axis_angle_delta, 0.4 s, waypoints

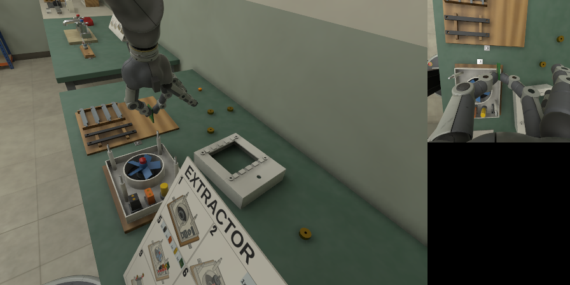R 545 147 169, 10 29 -95, 99 -8 8, 0, tips 0 -12 176, 30 111 167, 0 10 179, -30 117 164. Base. Camera 344 -406 511, 48 62 -63, 81 -58 5

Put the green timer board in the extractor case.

position: -1.5 -14.1 3.8; rotation: -0.49 0.86 0.10 0.5; thumb: 0.0 0.4 -0.1; index: 0.0 0.0 0.0; middle: 0.0 -0.7 -0.3; ring: 0.0 0.0 0.0
base: 0.0 0.0 0.0
